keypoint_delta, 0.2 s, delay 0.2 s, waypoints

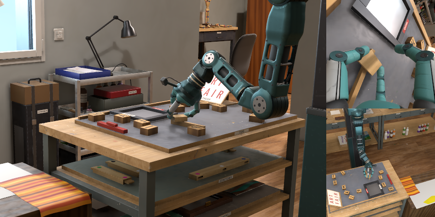R 61 422 1883, -30 72 63, 63 -35 69, 60, tips 0 -36 153, 36 21 152, -32 18 153. Base. Camera 1347, 1 22 98, 100 -3 0

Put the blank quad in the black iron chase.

R500496500509496510491506490t500506498i500500500m510494497 B500500500
